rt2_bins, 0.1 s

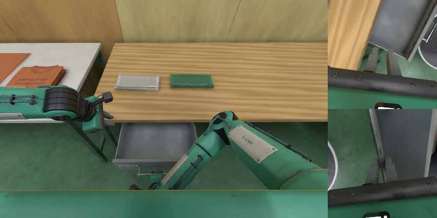R 308 27 693, 66 -2 -75, 75 0 66, 14. L 442 211 958, 33 -25 -91, -93 -21 -28, 19. Base. Head 0 52. Camera 131 1 1435, 61 0 -79, 0 -100 0

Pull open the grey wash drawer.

0 125 128 128 128 128 128 254 128 128 128 128 128 128 212 128 128 128 128 128
